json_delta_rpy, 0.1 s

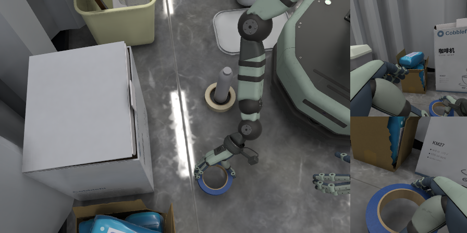R 579 -150 61, 46 37 -81, 64 -77 2, 81, tips 13 -21 98, 18 97 100, 3 96 102, -10 95 100. L 461 56 346, 5 -75 -66, -95 17 -26, 81, tips 13 10 103, 18 -89 104, 3 -89 105, -11 -90 102. Camera 814 -106 1086, -29 -25 -92, -62 78 -1

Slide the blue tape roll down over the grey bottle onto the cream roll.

{"right": {"position": {"x": 0.2, "y": -0.2, "z": 5.1}}}
